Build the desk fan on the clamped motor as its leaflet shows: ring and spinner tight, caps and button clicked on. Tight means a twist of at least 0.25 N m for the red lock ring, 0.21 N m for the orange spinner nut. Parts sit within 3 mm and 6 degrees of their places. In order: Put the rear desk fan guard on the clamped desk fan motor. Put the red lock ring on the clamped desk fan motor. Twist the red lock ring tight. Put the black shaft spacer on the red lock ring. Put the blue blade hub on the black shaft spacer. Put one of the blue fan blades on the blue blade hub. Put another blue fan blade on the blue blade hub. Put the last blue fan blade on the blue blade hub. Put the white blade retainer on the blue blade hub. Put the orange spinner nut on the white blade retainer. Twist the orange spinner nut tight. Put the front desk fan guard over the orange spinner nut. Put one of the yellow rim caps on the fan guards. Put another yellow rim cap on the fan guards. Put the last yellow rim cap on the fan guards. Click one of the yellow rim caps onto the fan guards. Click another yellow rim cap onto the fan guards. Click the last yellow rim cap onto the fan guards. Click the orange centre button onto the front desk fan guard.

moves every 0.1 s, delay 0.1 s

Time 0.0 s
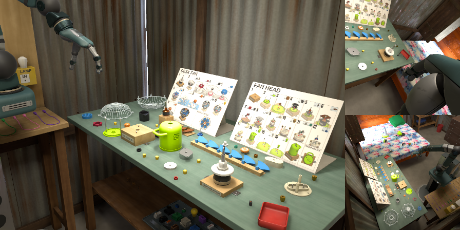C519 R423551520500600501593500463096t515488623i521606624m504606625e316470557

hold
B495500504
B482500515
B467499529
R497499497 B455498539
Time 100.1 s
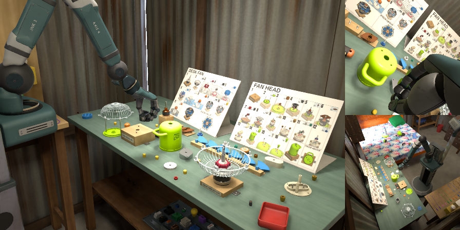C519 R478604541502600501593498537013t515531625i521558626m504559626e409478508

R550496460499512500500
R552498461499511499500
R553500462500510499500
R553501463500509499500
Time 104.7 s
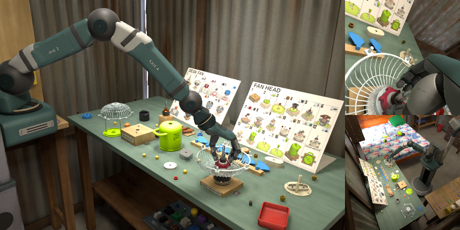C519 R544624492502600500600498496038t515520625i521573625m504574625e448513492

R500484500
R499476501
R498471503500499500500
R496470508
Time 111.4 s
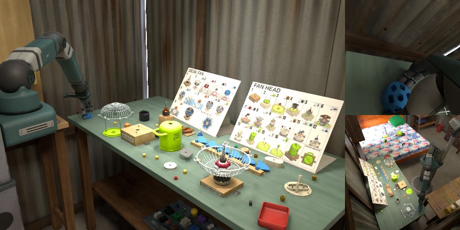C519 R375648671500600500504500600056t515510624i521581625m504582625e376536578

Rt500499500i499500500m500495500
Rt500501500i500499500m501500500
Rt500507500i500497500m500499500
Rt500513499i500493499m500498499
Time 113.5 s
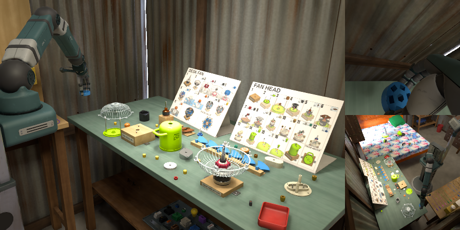C519 R375608671500600500504500600051t515512624i521578625m504579625e375508566

R500450500
R500450500
R500453500
R500459500
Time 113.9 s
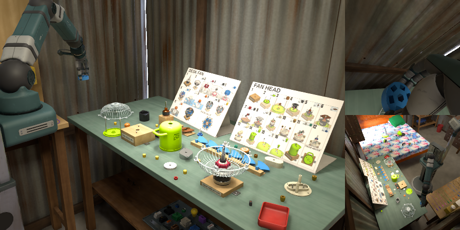C519 R375586671500600500504500600051t515512624i521578625m504579625e375499560

R500473500
R500485500
R500494500
hold
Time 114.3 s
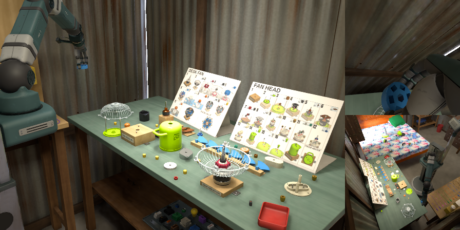C519 R375576671500600500504500600051t515512624i521578625m504579625e375497558

hold
hold
B503500499
B510500497
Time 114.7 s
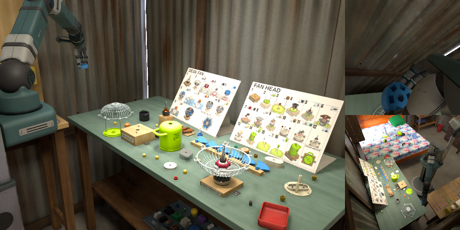C519 R375576671500600500504500600051t515512624i521578625m504579625e375497558

R501500501 B521500493
B533500489
B543499486
B550499483
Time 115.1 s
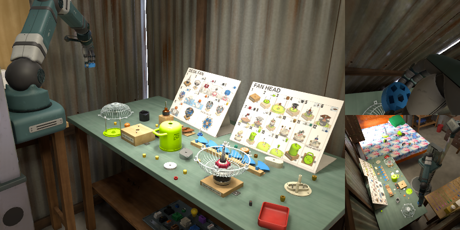C519 R390576681500600500507500600051t515512624i521578625m504579625e387497568

B557499482
B563499481
B565499479
R501500500 B566499478
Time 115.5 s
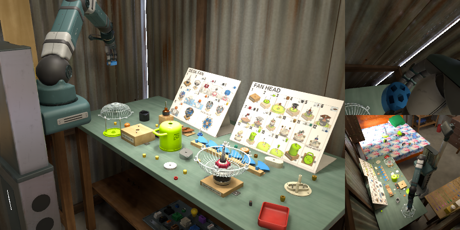C519 R420576699500600500513500599051t515512624i521578625m504579625e410497586

B564499479
R500499499 B561499480
B555499482
R499499499 B548499484
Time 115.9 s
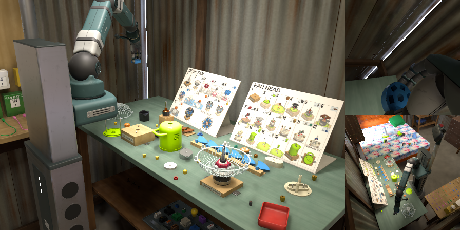C519 R452576714500600500519500598051t515512624i521578625m504579625e434497602

B540499487
B529499491
R499499499 B519500495
hold
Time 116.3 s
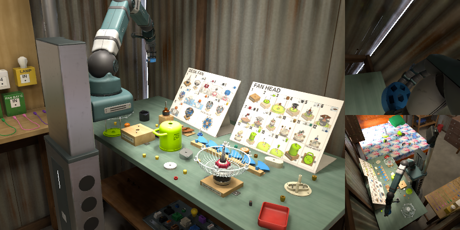C519 R468576722500600500522500598051t515512624i521578625m504579625e447497610

hold
hold
hold
hold
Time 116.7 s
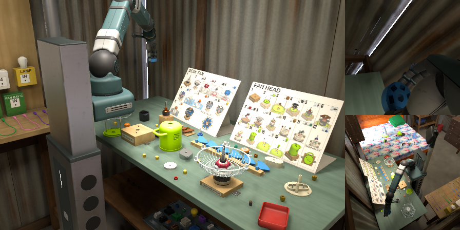C519 R468576721500600500522500598051t515512624i521578625m504579625e447497610

hold
hold
hold
hold
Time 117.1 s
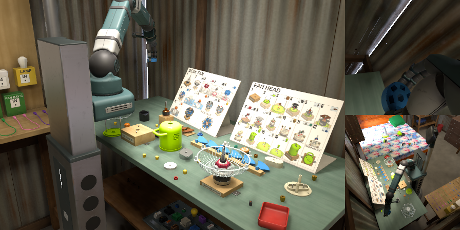C519 R468576721500600500522500598051t515512624i521578625m504579625e447497610

R504500496500501500500
R510499491500502500500
R522499480500504500500
R533498469500506500500
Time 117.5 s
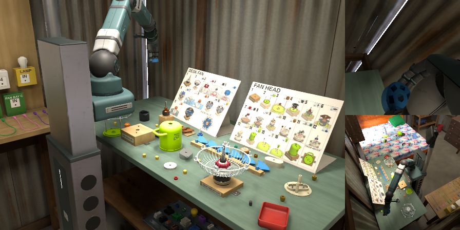C519 R473576717500600500525500597051t515512624i521578625m504579625e448494607

R540498460500508500500
R543499455500509500500
R543500451500510500500
R542500449499510500500
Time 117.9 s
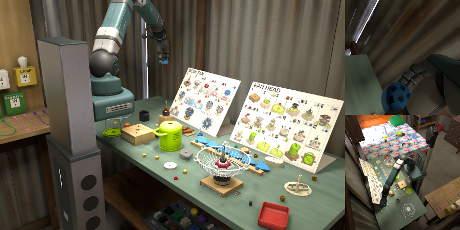C519 R490575698500600501538499593051t515512624i521578625m504579625e452485595

R540500447499510500500
R538500446499511500500
R535501445499511500500
R534501443499511500500
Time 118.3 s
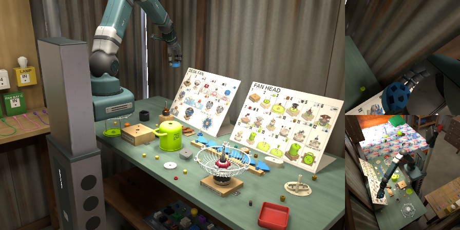C519 R505576675500600501552499585051t515512624i521578625m504579625e454479583

R532502442499511500500
R530502440499511500500
R528503439499512500500
R526503439499513500500
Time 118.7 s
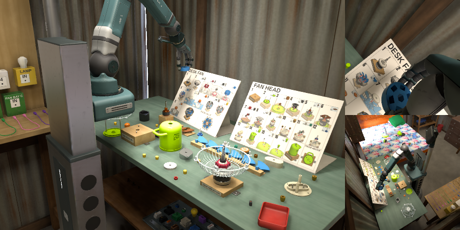C519 R517577650500600501566500575051t515512624i521578625m504579625e453474571

R524503438499513500500
R523504437499513500500
R521505435499514500500
R520505435499514500500
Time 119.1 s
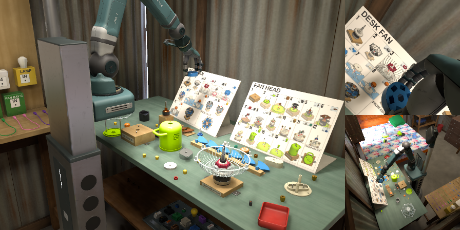C519 R525578624500600501580500560051t515512624i521578625m504579625e450471561

R519505435499515500500
R518506434499515500500
R517507433499516500500t500514499i500491499
R517507433499517499500
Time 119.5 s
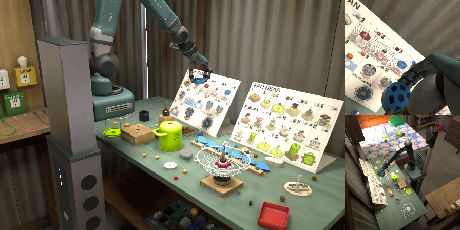C519 R531581600500600501590500543051t515512624i521578625m504579625e447470555

R516508433499517500500
R515509433499517500500
R515509433499517500500
R515510432499517500500
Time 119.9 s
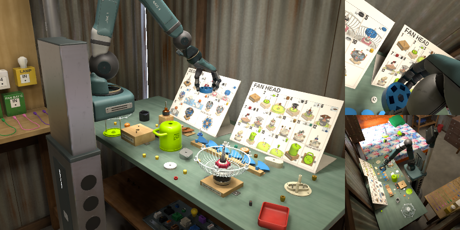C519 R537585570500600501599500516051t515512624i521578625m504579625e448470550

R514511432499517500500
R513512432499517500500
R511512432499516499500
R510513432499516499500
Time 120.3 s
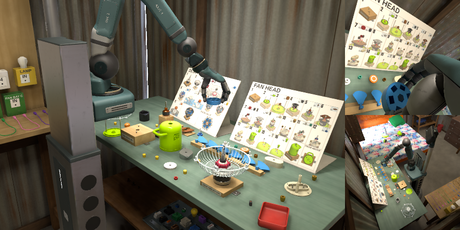C519 R542590543500600501600500491051t515512624i521578625m504579625e455471546

R508514432499516500500
R506516432499515500500
R503517433499515500500
R500518436499514500500
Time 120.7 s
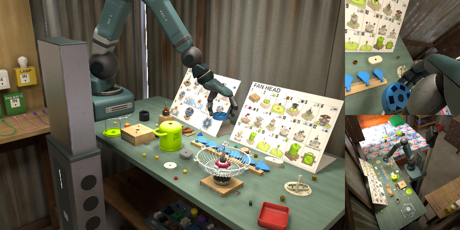C519 R545597516500600501595501468051t515512624i521578625m504579625e464475538

R498518443499512500500
R498517451499510500500
R497515464499507500500
R497513475499504500500
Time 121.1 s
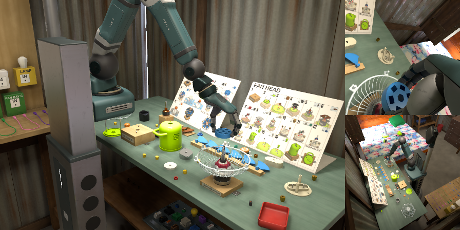C519 R544604496500600501589501454051t515512624i521578625m504579625e471479529

R498508485499503499500
R499505492
R499502496
hold
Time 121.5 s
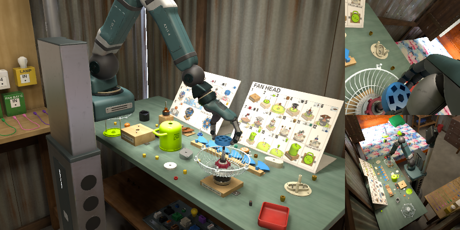C519 R543606492500600500588500452051t515512624i521578625m504579625e473481526

hold
hold
R501501500
R501503500t502514499
R501507500
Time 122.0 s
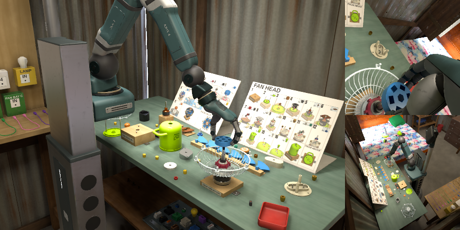C519 R544607492500600500588500452051t515512624i521578625m504579625e473481526

R501511500
R501514501
R501515500
R501515500
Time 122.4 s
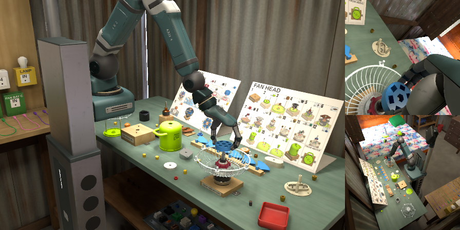C519 R544613492500600500588500452051t516512625i521578625m504579625e477484524

R500513500
R500508500
R500504500
R500502500
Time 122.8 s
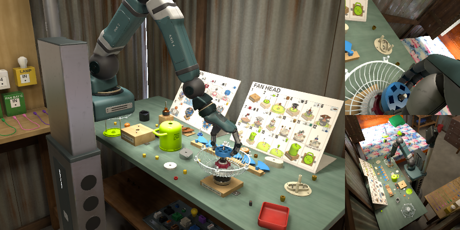C519 R544617492500600500588500452051t516512625i521578625m504579625e480487523

hold
hold
R500500501498496501500t500513499i499492499m501496500
R500500501495492503500t500511499i499493499
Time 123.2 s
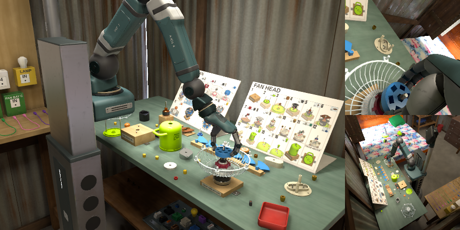C519 R544617492500600499589500454051t516512625i521578625m504579625e480487523

R500500501493489503500t500509499i499494499m501497499
R500500502491486504500t500508499m500497499
R500500502490485504500i500495499
R500500502490485503500t500507500i500495500
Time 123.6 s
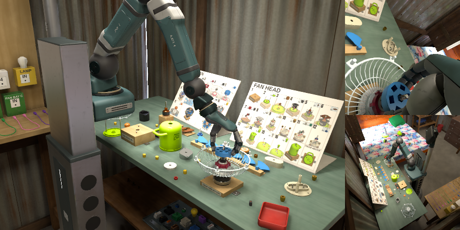C519 R544617492496599485596500473052t516512624i521578625m504579625e480487523

R500501502489485502500i500496500m500498500
R500501503489486501500
R499501502491489501500
R499501501494492501500t499507500
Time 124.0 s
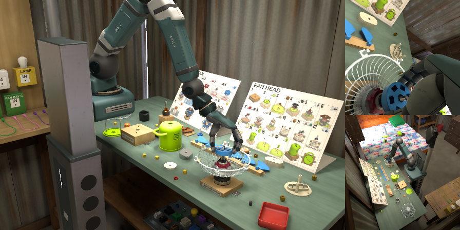C519 R544617492498595469600500493052t516512625i521578625m504580625e481487524

R500501501497496500500
R500501500499499500500t499506499
hold
hold
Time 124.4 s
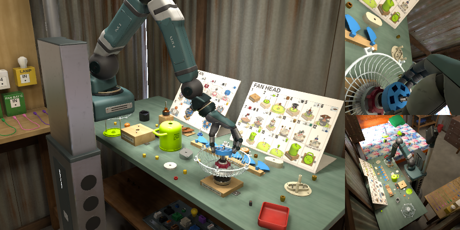C519 R544617493499594467600500496052t515512624i521578625m504580625e481487525

hold
R500503500
R500506500
R500508499
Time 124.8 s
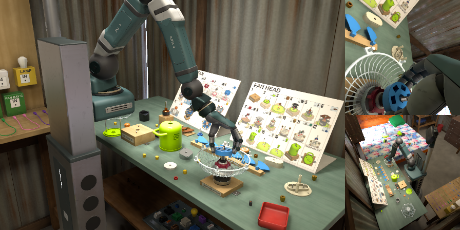C519 R544618493499594467600500496052t514512624i521578625m504580625e482488524

R500509499
R499509500
R500506500
R501503500t501505500i500498500m500497500
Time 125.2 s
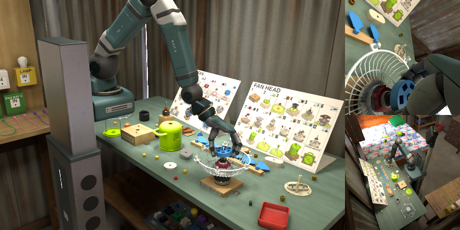C519 R544621492498594467600500496046t515515624i521574625m504578625e484490523

Rt501505500i500498500m500497500
Ri500498500
Rt500506500i500498500m500498500
Ri500498500m500498500
Ri500498500
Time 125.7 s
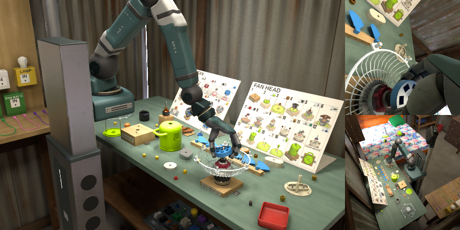C519 R544622492499594467600500496041t515516624i521571625m504573625e484490523

R501500500i500499500
Rt500502500i500503500m500503500
Rt500495500i500512500m500510500
Rt500489500i500517500m500515500
Rt500489500i500515500
Rm500507500
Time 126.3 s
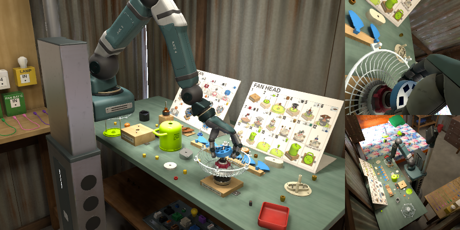C519 R544622492499594467600500496060t515509625i521584625m504585625e484490523

hold
hold
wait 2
R500498500
R500494500
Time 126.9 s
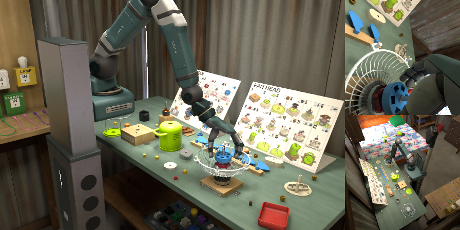C519 R544622492499594467600500496070t515504625i521589625m504589625e484490523

R499487500
R500480500
R500477500
R500478500
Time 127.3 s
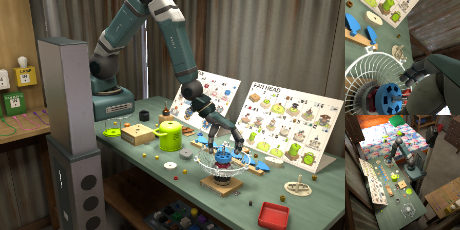C519 R544615492499594467600500496070t515504625i521589625m504589625e479485526

R500484500
R500492500
R500497500
hold
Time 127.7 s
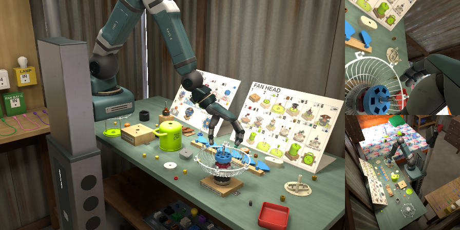C519 R544609492499594467600500496070t515504625i521589625m504589625e475482527

hold
hold
Rt516514500i500485500m500487500
Rt516523501i502491502m499491503
Rt514520501i502482499m500483497
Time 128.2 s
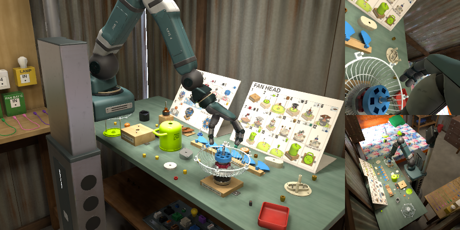C519 R544609492499594467600500496057t523510625i521582626m504583626e475482527

Rt511520498i501482497m501483495
Rt510514498i499483497m501483495
Rt509509497i499485496m501484493
Rt508504498i499486496m500485492
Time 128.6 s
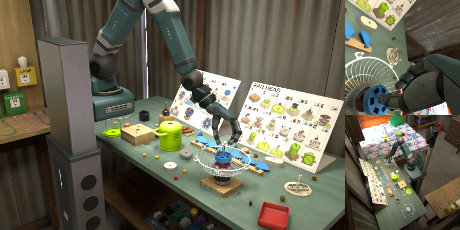C519 R544609492499594467600500496014t538533624i522562623m504563622e475482527

Rt507501498i499487495m500486491
Rt507500498i499488495m500487490
Rt507501498i499490496m501488490
Rm500489489
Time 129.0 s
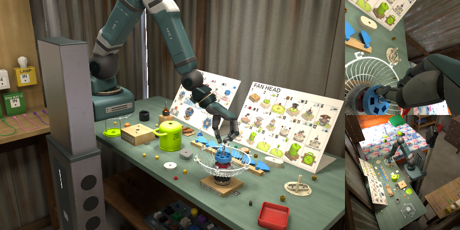C519 R544609492499594467600500496000t547536621i521546618m505545610e475482527

Rm500490488
R501500500t501500500m500491488
R505500501501499502500m500492487
R512501503502498504500m501493487
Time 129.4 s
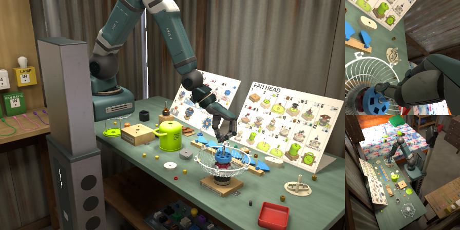C519 R544609493498594467600501496000t551536621i520541616m505532595e476483527

R527504508504495509500m501496490
R541509514506493515500m500499492
R549516518507492519500m500501495
R552524521507492520500m500502495
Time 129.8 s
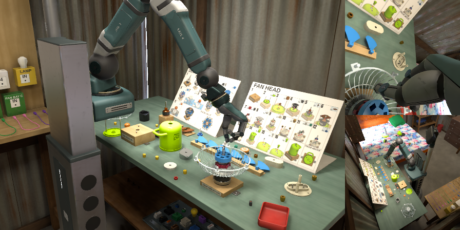C519 R557612497484595473598518505000t551536621i520541616m506528582e487491527

R550531524507492521500m500502495
R545534524506492521500m500502496
R537536521505494518500m500503496
R528534516504495515500m500503496
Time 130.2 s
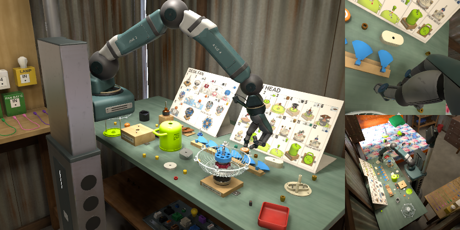C519 R576626506457588479586547519000t551536621i520541616m506530576e508518527

R518528511503497512500m500503496
R511522507502498508500m500503496
R506513504501499504500m500503496
R502506501500499502500m500503496
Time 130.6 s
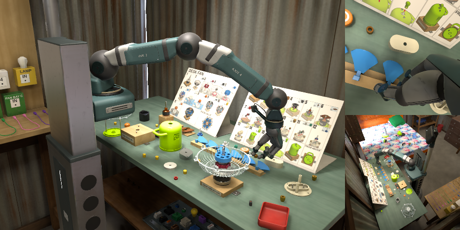C519 R583637511444580481576560525000t551536621i520541616m506534570e515538528

R501502500500500501500m500503496
Rm500503496
Rm500503497
hold
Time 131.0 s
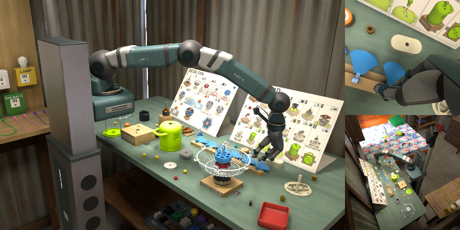C519 R583638511443580481575561526000t551536621i520541616m506539565e515540528

hold
R500504499m500501500
R501508498
R501513497500499500500
R501517497
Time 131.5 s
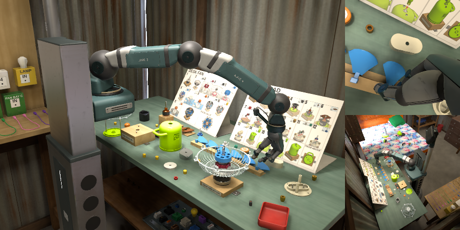C519 R584640510443580481575561526000t551536621i520541616m505540564e515543528

R501516498
R501511500
R500507500
R500504500
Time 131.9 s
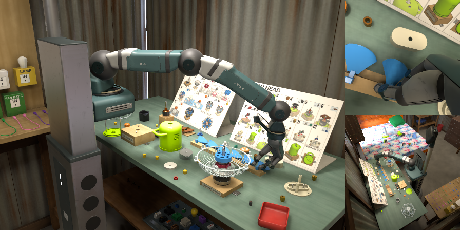C519 R584646510443580480575561526000t551536621i520541616m505540564e516549528

hold
hold
hold
R499500501t500498500
R499500502
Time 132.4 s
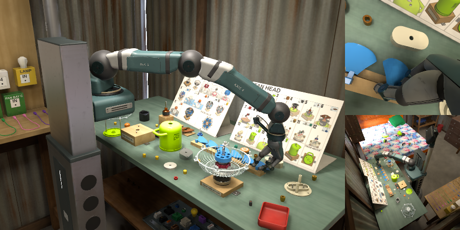C519 R584647510443580480575560526000t551536621i520541616m505540564e516549528

hold
hold
hold
Rt496499501
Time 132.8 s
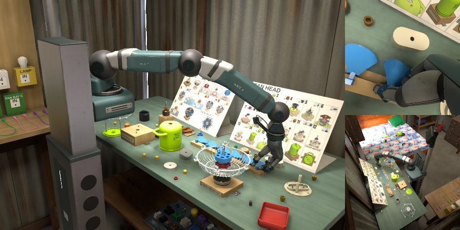C519 R584647510443580480575560526000t551534621i520541616m505540564e516548528

Rt496498501
Rt496500501
Rt496501501
Rt496502501
Rt496501501
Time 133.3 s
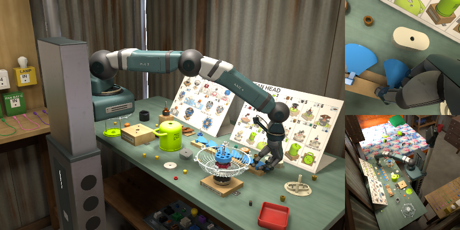C519 R584647510443580480575560526000t546533622i520541616m505540564e516548528

Rt496501501
Rt496502501
Rt496503500
Rt496503500
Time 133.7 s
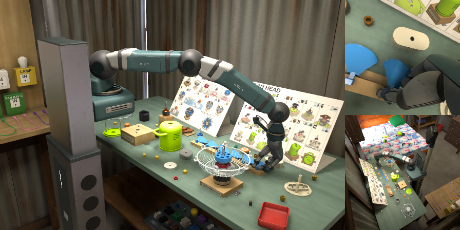C519 R584647510443580480575560526000t543534623i520541616m505540564e516548528

Ri500501500
Rt497503500
Rt497504500
hold
